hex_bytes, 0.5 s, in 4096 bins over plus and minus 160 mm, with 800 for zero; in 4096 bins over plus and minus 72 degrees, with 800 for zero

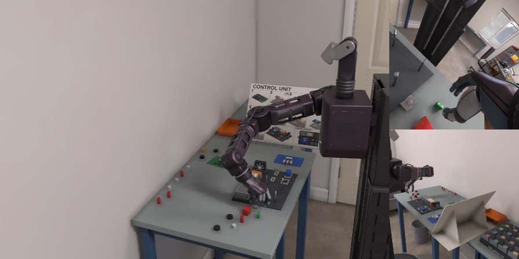R 192 923 1359, 1 100 0, 93 -1 -37, 33, tips 13 16 104, 20 63 105, 6 62 105, -9 34 55, -18 33 50. Base. Camera 992, -2 41 91, 100 5 0

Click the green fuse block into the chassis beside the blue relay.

7F47FA83580080080094B800800800800800800800800800800800800800800800800800800
